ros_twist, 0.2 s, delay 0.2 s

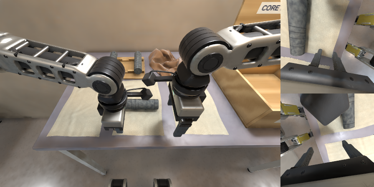R 297 -103 90, 0 0 -100, 100 -1 0, 95. L 299 66 38, 0 0 -100, -100 2 0, 35. Base. Head 0 49. Camera 118 0 398, 66 0 -75, 0 -100 0

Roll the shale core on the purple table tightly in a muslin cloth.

right_twist: {linear: {x: 0.003, y: 0.044, z: -0.060}, angular: {x: -0.01, y: 0.00, z: -0.03}}
right_gripper: {position: 0.074}
left_twist: {linear: {x: 0.001, y: 0.000, z: -0.011}, angular: {x: 0.00, y: 0.00, z: 0.00}}
left_gripper: {position: 0.035}
cmd_vel: {linear: {x: 0.000, y: 0.000}, angular: {z: 0.00}}
head: {pan: 0.00, tilt: 0.00}
